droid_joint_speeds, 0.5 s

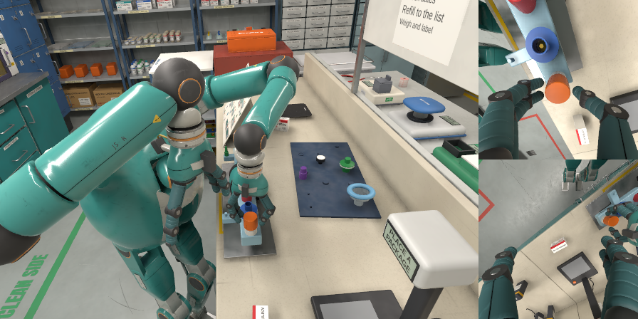R joints 104 70 -52 104 116 -115 -24, 384 -214 325, 0 0 -100, 0 100 0, 126, tips 0 -75 146, 12 74 147, -12 74 147. L joints 115 37 -89 103 -71 75 96, 378 -18 136, -1 -2 -100, 98 18 -1, 44, tips 0 31 146, 12 -30 147, -12 -30 147. Torso joints 482. Base. Camera 671 -517 694, -45 71 -54, 86 51 -5

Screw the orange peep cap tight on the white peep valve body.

[0.00, 0.00, 0.00, 0.00, 0.00, 0.00, 0.00, 0.00, 0.000, 0.000, 0.000, 0.000, 0.000, 0.000, 0.000, 0.000, 0.000, 0.17, -0.01, -0.21, 0.02, 0.11, -0.16, 1.93, 0.87, 0.000, -0.020, 0.000, 0.000, 0.018, 0.000, 0.000, 0.021, 0.000, 0.000, 0.000, 0.000, 0.000]
